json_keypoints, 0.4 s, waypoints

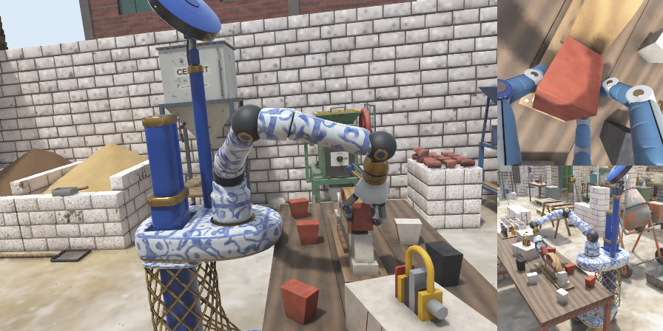R 489 -170 162, -5 47 -88, 100 3 -4, 39, tips 0 -47 147, 13 13 142, -13 13 142. Base. Camera 315 -1155 524, -15 97 -19, 99 14 -8
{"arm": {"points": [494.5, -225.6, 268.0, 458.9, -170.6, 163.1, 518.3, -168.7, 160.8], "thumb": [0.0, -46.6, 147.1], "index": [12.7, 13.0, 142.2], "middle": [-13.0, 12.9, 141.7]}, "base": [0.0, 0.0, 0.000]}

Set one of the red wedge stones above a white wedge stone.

{"arm": {"points": [495.0, -222.4, 258.5, 466.3, -167.4, 153.3, 510.8, -165.9, 151.5], "thumb": [0.0, -11.5, 136.2], "index": [2.0, -5.4, 132.0], "middle": [-2.6, -9.4, 129.7]}, "base": [0.1, 0.2, 0.000]}
